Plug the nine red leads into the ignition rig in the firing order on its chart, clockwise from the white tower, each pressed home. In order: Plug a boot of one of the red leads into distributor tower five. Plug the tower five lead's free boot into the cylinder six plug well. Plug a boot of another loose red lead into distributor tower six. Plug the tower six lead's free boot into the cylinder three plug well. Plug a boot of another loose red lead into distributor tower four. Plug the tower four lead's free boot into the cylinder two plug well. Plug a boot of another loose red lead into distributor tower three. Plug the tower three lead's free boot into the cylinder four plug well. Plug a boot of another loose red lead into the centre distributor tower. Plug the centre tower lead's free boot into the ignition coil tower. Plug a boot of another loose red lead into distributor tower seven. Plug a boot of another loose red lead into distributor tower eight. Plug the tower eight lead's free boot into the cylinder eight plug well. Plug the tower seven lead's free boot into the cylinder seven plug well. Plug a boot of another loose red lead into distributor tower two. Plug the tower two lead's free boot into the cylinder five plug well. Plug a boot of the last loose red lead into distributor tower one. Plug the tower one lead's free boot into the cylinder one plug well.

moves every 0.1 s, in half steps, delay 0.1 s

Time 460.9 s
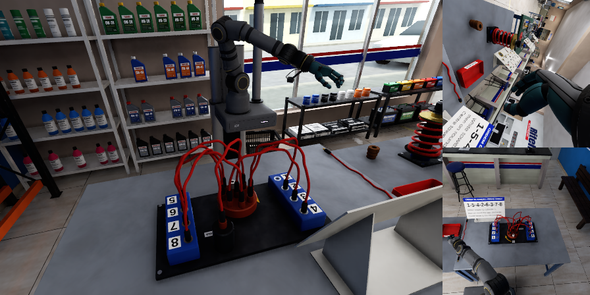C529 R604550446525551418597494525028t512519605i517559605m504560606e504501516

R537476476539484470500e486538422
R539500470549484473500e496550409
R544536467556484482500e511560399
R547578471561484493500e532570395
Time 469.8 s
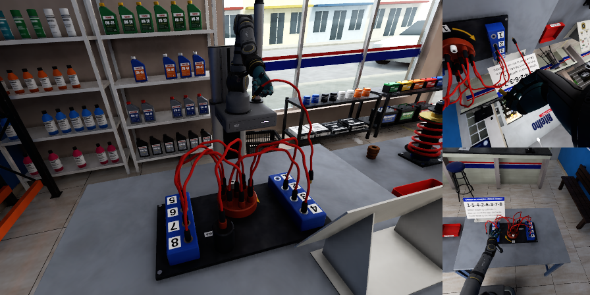C529 R529546420466508406580555475010t513526604i518549605m504550605e528497543

R469502456495458493500
R478514459496456496500
R480536460498456498500
R482558460498458498500
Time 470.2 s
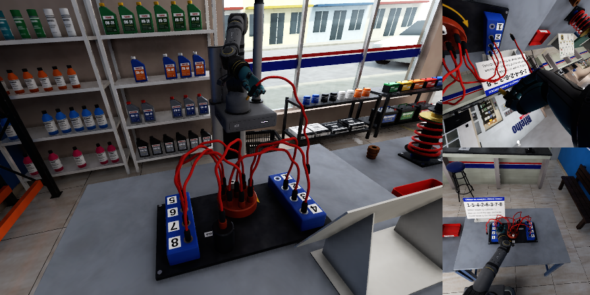C529 R523545411491505401586550495010t513526604i518549605m504550605e520497530

R482586464499460494500
R484606466501464490500
R485616472504470482500
R484618476509478475500e428570408
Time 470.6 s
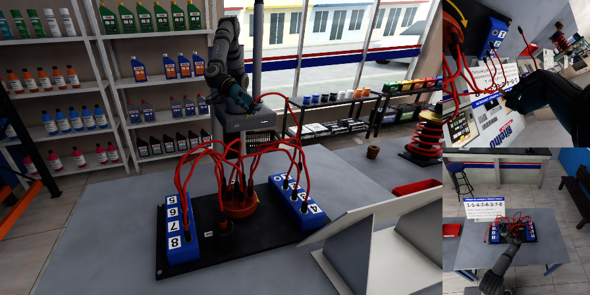C529 R521559404518505402586547518010t514526604i518549605m504550605e509502511

R484610480512488467500
R484600484516494464500
R478590483516498462500
R466586480516500462500
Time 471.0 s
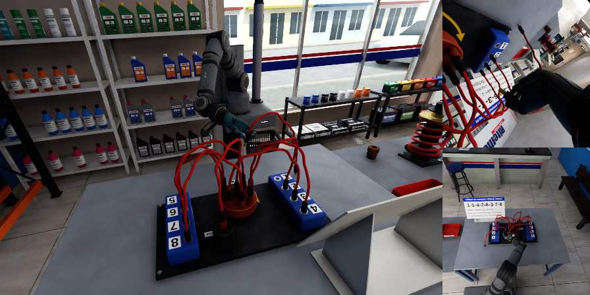C529 R518580400529507405591529530010t514526604i518549605m504549605e496515495

R449578472514500465500
R435568465513500473500
R444554460508500483500t503524490m500492497
R462542458505500490500
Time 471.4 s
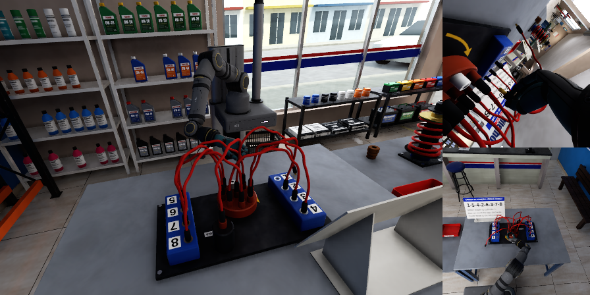C529 R510595395532509406595505532010t514526604i518549605m504549605e488533486

R481526468
R492512483500502498500
hold
hold
